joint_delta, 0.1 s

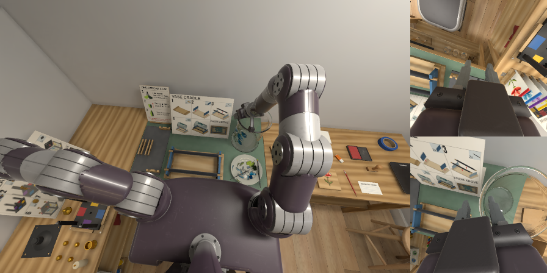R joints -2 39 17 101 -62 -11 44, 552 -133 318, 46 19 -87, 37 -93 0, 44. L joints 83 54 26 120 -3 -20 110, 94 419 162, 1 -1 -100, -17 98 -1, 36. Torso joints 944. Base. Head 6 60. Camera 9 9 1003, 49 5 -87, 10 -100 0

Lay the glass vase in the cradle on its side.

R502505495502492496504500 E500500
